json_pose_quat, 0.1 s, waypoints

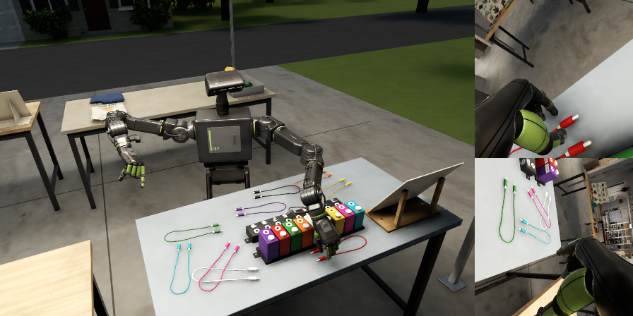R 449 -377 242, 42 -24 -87, 50 87 0, 72, tips 15 -12 123, 15 106 124, 6 43 74, -10 40 66, -21 39 60. L 692 356 33, -3 9 -100, -93 -37 -1, 13, tips 15 -27 124, 15 -66 125, 6 -44 74, -10 -40 66, -21 -39 60. Base. Camera 1542 29 935, -87 2 -49, 4 100 -4
{"right": {"position": [0.449, -0.377, 0.242], "rotation": [0.244, 0.251, 0.935, -0.064], "gripper": 0.072, "thumb": [0.015, -0.012, 0.123], "index": [0.015, 0.106, 0.124], "middle": [0.006, 0.043, 0.074], "ring": [-0.010, 0.040, 0.066], "little": [-0.021, 0.039, 0.060]}, "left": {"position": [0.692, 0.356, 0.033], "rotation": [0.029, -0.825, 0.563, 0.037], "gripper": 0.013, "thumb": [0.015, -0.027, 0.124], "index": [0.015, -0.066, 0.125], "middle": [0.006, -0.044, 0.074], "ring": [-0.010, -0.040, 0.066], "little": [-0.021, -0.039, 0.060]}, "base": [0.000, 0.000, 0.000]}

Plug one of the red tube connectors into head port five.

{"right": {"position": [0.448, -0.377, 0.241], "rotation": [0.245, 0.252, 0.934, -0.065], "gripper": 0.071, "index": [0.016, 0.106, 0.124]}, "left": {"position": [0.694, 0.352, 0.015], "rotation": [0.024, -0.826, 0.562, 0.033], "index": [0.015, -0.067, 0.125], "ring": [-0.009, -0.040, 0.066], "little": [-0.021, -0.039, 0.059]}}
